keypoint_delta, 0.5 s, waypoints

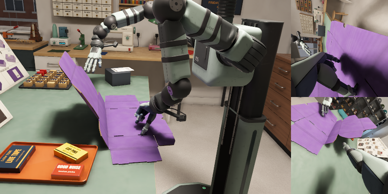R -227 331 1192, -1 100 -1, -14 -1 -99, 23, tips 47 87 63, 22 118 85, 3 129 86, -15 121 82. L -1 429 817, -48 87 -10, 25 2 -97, 56, tips 12 9 103, 14 -82 105, 5 -37 63, -8 -34 56. Base. Camera 442, 2 36 93, 100 -5 0

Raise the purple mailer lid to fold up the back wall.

R533496536502500496500501506t500500500i500502497m500500500r500500499 L467461486523511500521511509t501500501i499494498m500500500r500500500 B500500500
